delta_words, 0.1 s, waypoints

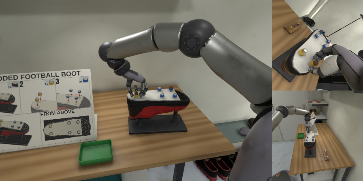R 0 326 592, 0 100 0, 100 0 10, 22, tips 12 22 104, 20 56 105, 6 57 105, -8 34 55. Base. Camera 510, 0 47 89, 100 0 0

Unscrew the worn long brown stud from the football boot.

R up 1 ccw 1 close 10t501505500i500495500m500495500r500500500 B500500500
